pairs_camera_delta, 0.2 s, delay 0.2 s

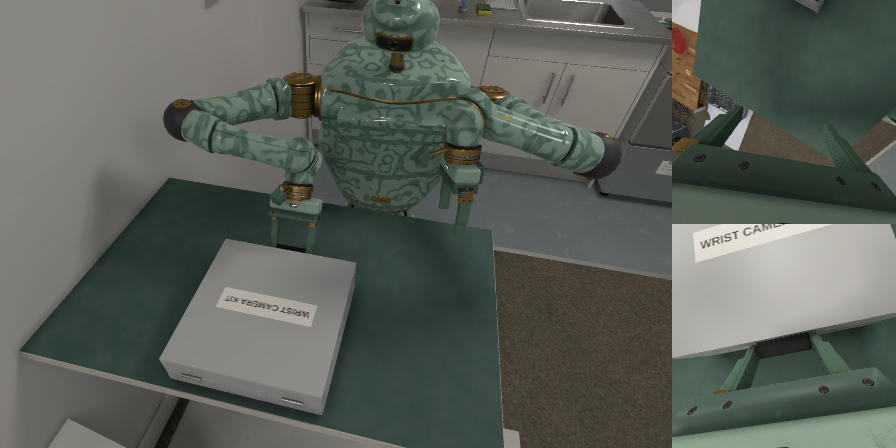R -102 56 972, -12 96 26, -98 -16 14, 70. L 239 -17 868, -2 88 47, -2 -47 88, 110. Base. Camera 798, 1 -73 -69

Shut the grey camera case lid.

R: position x=-4 y=+3 z=+7 rotation rx=+1.5 ry=-0.3 rz=-0.4 grip=-7 | L: position x=-1 y=-1 z=+0 rotation rx=+0.0 ry=+0.1 rz=-0.1
